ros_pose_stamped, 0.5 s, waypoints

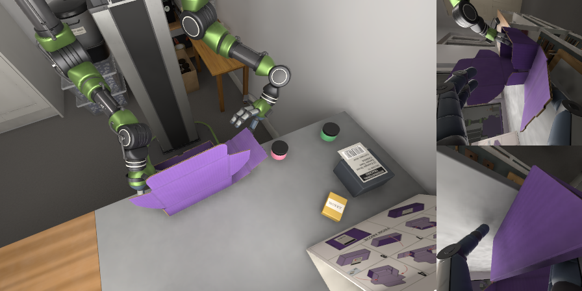R 474 -125 22, 32 25 -91, -53 85 4, 68, tips 0 -43 145, 12 42 146, -12 42 146. L 398 207 103, 33 -92 -22, -6 21 -98, 110, tips 0 66 145, 12 -62 147, -12 -62 147. Base. Camera 847 -5 753, -54 15 -83, 38 92 -8
right_pose: {position: {x: 0.4744, y: -0.1245, z: 0.0222}, orientation: {x: -0.263, y: 0.942, z: 0.078, w: 0.194}}
right_gripper: {position: 0.0678}
right_thumb: {thumb_x: 0.0000, thumb_y: -0.0432, thumb_z: 0.1452}
right_index: {index_x: 0.0115, index_y: 0.0417, index_z: 0.1460}
right_middle: {middle_x: -0.0115, middle_y: 0.0416, middle_z: 0.1464}
left_pose: {position: {x: 0.3983, y: 0.2073, z: 0.1035}, orientation: {x: -0.127, y: 0.770, z: -0.615, w: 0.114}}
left_gripper: {position: 0.1101}
left_thumb: {thumb_x: 0.0000, thumb_y: 0.0657, thumb_z: 0.1451}
left_index: {index_x: 0.0115, index_y: -0.0616, index_z: 0.1467}
left_middle: {middle_x: -0.0115, middle_y: -0.0615, middle_z: 0.1468}
base: {forward: 0.0000, left: 0.0000, turn_left: 0.000}

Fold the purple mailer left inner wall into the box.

right_pose: {position: {x: 0.4729, y: -0.1252, z: 0.0138}, orientation: {x: -0.263, y: 0.943, z: 0.067, w: 0.195}}
right_gripper: {position: 0.0703}
right_thumb: {thumb_x: 0.0000, thumb_y: -0.0435, thumb_z: 0.1452}
right_index: {index_x: 0.0115, index_y: 0.0457, index_z: 0.1489}
right_middle: {middle_x: -0.0115, middle_y: 0.0420, middle_z: 0.1464}
left_pose: {position: {x: 0.4181, y: 0.1566, z: 0.1357}, orientation: {x: -0.005, y: 0.723, z: -0.684, w: 0.101}}
left_gripper: {position: 0.1139}
left_thumb: {thumb_x: 0.0000, thumb_y: 0.0672, thumb_z: 0.1457}
left_index: {index_x: 0.0115, index_y: -0.0642, index_z: 0.1467}
left_middle: {middle_x: -0.0115, middle_y: -0.0641, middle_z: 0.1468}
